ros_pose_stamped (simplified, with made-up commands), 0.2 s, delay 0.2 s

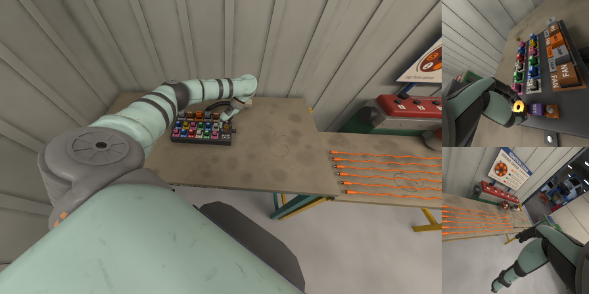R 356 -473 398, 0 0 -100, 91 -42 0, 81, tips 13 -10 103, 18 89 104, 3 90 105. L 465 302 72, 4 -2 -100, 94 -34 5, 19, tips 12 -23 104, 18 -55 105, 3 -54 105. Base. Camera 65 40 599, 45 33 -83, 57 -82 -2
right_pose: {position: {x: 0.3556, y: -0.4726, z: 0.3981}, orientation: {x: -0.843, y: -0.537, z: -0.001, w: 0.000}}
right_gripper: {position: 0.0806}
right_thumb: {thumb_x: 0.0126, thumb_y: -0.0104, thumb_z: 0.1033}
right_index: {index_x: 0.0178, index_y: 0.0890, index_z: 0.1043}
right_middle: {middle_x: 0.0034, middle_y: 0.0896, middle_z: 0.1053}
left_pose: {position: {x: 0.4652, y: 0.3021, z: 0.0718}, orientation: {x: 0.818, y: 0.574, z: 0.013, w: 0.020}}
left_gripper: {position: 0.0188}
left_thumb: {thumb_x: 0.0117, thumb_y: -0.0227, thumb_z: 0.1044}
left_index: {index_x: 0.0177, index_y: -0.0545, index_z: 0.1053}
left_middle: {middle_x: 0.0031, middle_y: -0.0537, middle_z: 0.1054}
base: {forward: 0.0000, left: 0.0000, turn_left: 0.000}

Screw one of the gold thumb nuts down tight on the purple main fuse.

right_pose: {position: {x: 0.3564, y: -0.4722, z: 0.3980}, orientation: {x: -0.843, y: -0.537, z: -0.001, w: 0.000}}
left_pose: {position: {x: 0.4658, y: 0.3019, z: 0.0747}, orientation: {x: 0.801, y: 0.598, z: 0.002, w: 0.001}}
left_gripper: {position: 0.0196}
left_thumb: {thumb_x: 0.0121, thumb_y: -0.0218, thumb_z: 0.1045}
left_index: {index_x: 0.0174, index_y: -0.0559, index_z: 0.1060}
left_middle: {middle_x: 0.0023, middle_y: -0.0546, middle_z: 0.1053}
